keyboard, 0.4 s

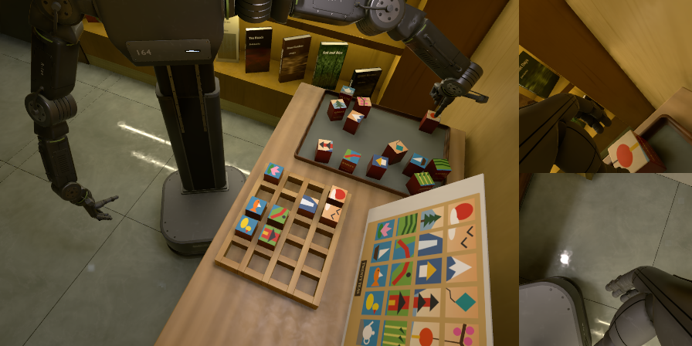R -521 1058 580, 62 61 48, -40 78 -48, 81, tips 13 -10 103, 18 89 104, 3 90 105, -11 90 102, -24 88 86. L 620 663 763, 0 100 0, -45 0 -90, 52, tips 13 -7 105, 20 -71 105, 5 -71 106, -8 -34 55, -18 -33 50. Base. Camera 1608, 4 81 59, 100 -4 0

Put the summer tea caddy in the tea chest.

R> s1 L> s2 x1
